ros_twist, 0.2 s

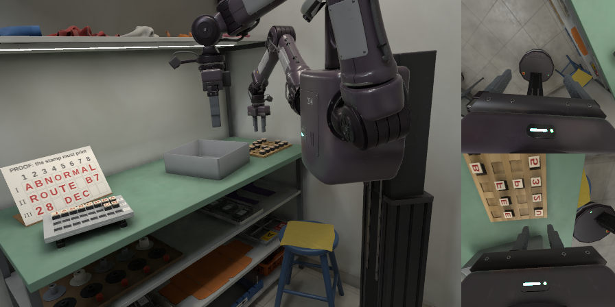R 171 -740 145, 0 0 -100, -70 72 0, 38. L 376 8 344, 0 0 -100, 0 -100 0, 110. Base. Camera 365 791 469, -2 -96 -27, -100 5 -8

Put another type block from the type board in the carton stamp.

right_twist: {linear: {x: -0.023, y: -0.007, z: -0.091}, angular: {x: 0.00, y: 0.00, z: 0.00}}
right_gripper: {position: 0.038}
left_twist: {linear: {x: -0.003, y: -0.002, z: 0.001}, angular: {x: 0.00, y: 0.00, z: 0.00}}
left_gripper: {position: 0.110}
cmd_vel: {linear: {x: 0.000, y: 0.000}, angular: {z: 0.00}}
